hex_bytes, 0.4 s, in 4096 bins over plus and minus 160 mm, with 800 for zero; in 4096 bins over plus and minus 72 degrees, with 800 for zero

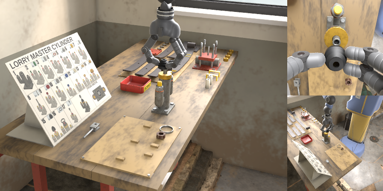R 81 443 1249, 0 100 1, 92 0 -39, 30, tips 0 -27 159, 15 25 160, -15 25 160. Base. Camera 629, 1 41 91, 100 -2 0

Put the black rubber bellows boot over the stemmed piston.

8738037FB7E88177FED27800800800800800800800800800800800800
